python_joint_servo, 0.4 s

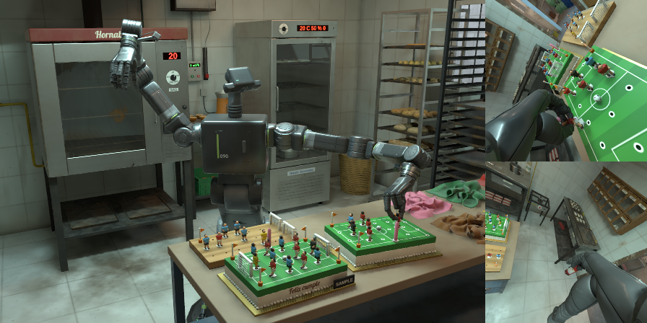R joints 1 142 38 72 -50 90 -165, 376 -333 591, 0 0 -100, 100 0 0, 96, tips 15 -12 123, 21 106 124, 4 106 125, -13 107 122, -28 104 102. L joints 72 75 -56 48 115 -82 -101, 462 630 145, 30 15 -94, -43 90 1, 7, tips 15 -36 124, 24 -58 125, 6 -59 125, -10 -43 56, -22 -42 51. Torso joints 292. Base. Camera 1995 283 756, -96 -12 -26, -12 99 -1
right.servo_j([0.016, 2.481, 0.656, 1.251, -0.865, 1.578, -2.874])
right.gripper.move(0.096)
right.move_thumb(0.015, -0.012, 0.123)
right.move_index(0.021, 0.106, 0.124)
right.move_middle(0.004, 0.106, 0.125)
right.move_ring(-0.013, 0.107, 0.122)
right.move_little(-0.028, 0.104, 0.102)
left.servo_j([1.250, 1.314, -0.985, 0.841, 2.013, -1.431, -1.769])
left.gripper.move(0.007)
left.move_thumb(0.015, -0.036, 0.124)
left.move_index(0.024, -0.058, 0.125)
left.move_middle(0.006, -0.059, 0.125)
left.move_ring(-0.010, -0.043, 0.056)
left.move_little(-0.022, -0.042, 0.051)
torso.move(0.292)
base.move(0.000, 0.000, 0.000)

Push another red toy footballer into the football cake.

left.servo_j([1.208, 1.340, -0.981, 0.873, 2.054, -1.388, -1.743])
left.gripper.move(0.000)
left.move_thumb(0.017, -0.051, 0.119)
left.move_index(0.023, -0.050, 0.122)
left.move_middle(0.005, -0.051, 0.121)
left.move_ring(-0.011, -0.043, 0.055)
